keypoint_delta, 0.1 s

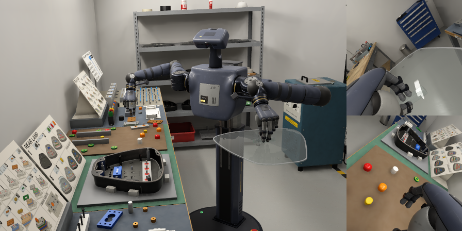R -273 598 2084, 1 100 -1, -4 -1 -100, 48, tips 15 15 124, 23 78 125, 6 79 125, -10 40 66, -22 39 60. L 342 501 1294, 3 98 -18, -15 19 97, 7, tips 16 -36 124, 24 -58 125, 6 -58 126, -10 -43 56, -22 -42 51. Base. Camera 734, -1 29 96, 100 4 0

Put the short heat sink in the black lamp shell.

R517512536488499507511500499t500500500i500500500m500500500r500500499l500500500 L500498501500499492498502506t503480492i498511496m499510495r500500500l501501501 B500500500
